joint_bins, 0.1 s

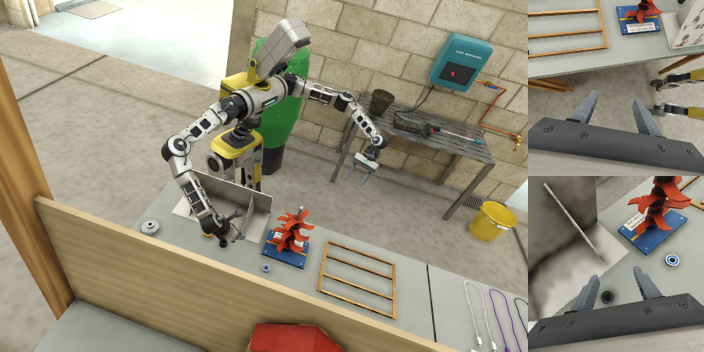R joints 62 83 -94 77 -38 67 -113, 358 -424 125, 9 68 -73, 99 -12 0, 60. L joints 87 32 -97 59 -59 70 -71, 576 145 219, -1 -50 -87, -100 1 0, 60. Torso joints 470. Base. Camera 812 -1104 1169, -37 65 -66, 76 62 18

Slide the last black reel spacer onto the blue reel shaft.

118 127 124 120 141 128 111 140 128 128 128 128 128 128 128 140 128 128 128 128
